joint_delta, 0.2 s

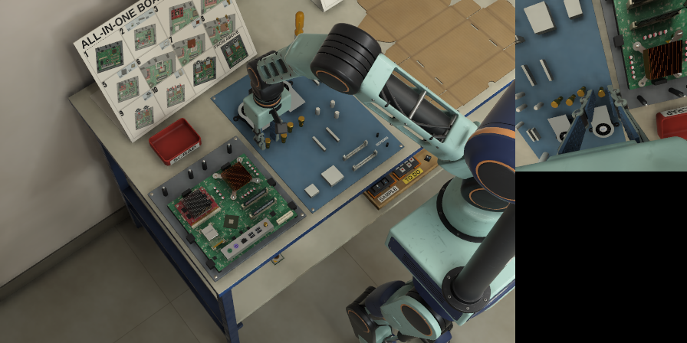R joints -33 52 -21 100 30 34 -6, 510 150 44, 0 0 -100, 0 100 0, 28. Torso joints 430. Base. Camera -184 678 1521, 38 -27 -88, -61 -80 -2

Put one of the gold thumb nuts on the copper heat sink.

R500500502503502495501500 B500500500
